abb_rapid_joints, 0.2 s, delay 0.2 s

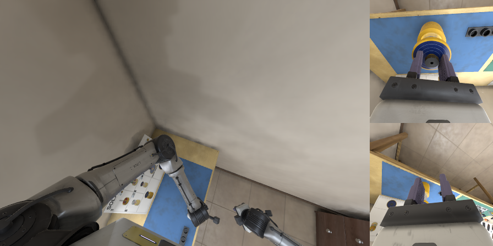R joints 17 62 -84 122 26 -63 -56, 188 -285 209, -1 1 -100, -76 -65 0, 36. L joints 48 -8 -134 94 41 -66 -153, 129 -73 158, 0 0 -100, -97 23 0, 37. Torso joints 689. Base. Camera 216 21 1014, 39 15 -91, 35 -94 0
T_ROB_R: MoveAbsJ [17.0,62.3,-83.5,122.1,26.2,-63.1,-56.3], vmax, fine, tool0;
T_ROB_R: g_MoveTo 35.9;
T_ROB_L: MoveAbsJ [48.0,-7.8,-133.8,94.2,40.9,-66.4,-153.4], vmax, fine, tool0;
T_ROB_L: g_MoveTo 36.8;
Set_torso [689.1];
Set_base [0.0,0.0,0.0];

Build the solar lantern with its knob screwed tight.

T_ROB_R: MoveAbsJ [17.0,62.2,-83.5,122.0,26.1,-63.0,-56.3], vmax, fine, tool0;
T_ROB_L: MoveAbsJ [44.0,-4.1,-128.4,94.6,37.7,-70.6,-136.9], vmax, fine, tool0;
